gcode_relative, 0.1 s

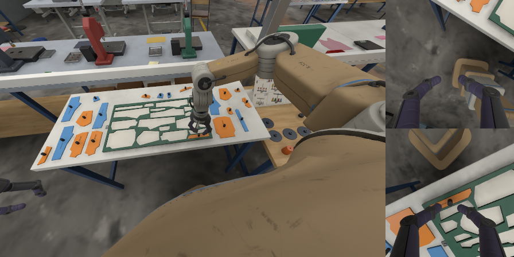R 374 -227 53, 0 -1 -100, 73 68 0, 30, tips 0 -24 146, 0 23 146. L 330 364 183, 0 0 -100, 19 -98 0, 33, tips 0 25 146, 0 -25 147. Base. Head -28 56. Camera 81 -32 605, 49 -26 -83, -47 -88 0

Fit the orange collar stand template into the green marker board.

T1 G91 G1 X-0.2 Y0.0 Z9.8 A0.0 B0.0 C0.0 S34.4
T1 M100 (thumb) 0.0 1.0 -0.2
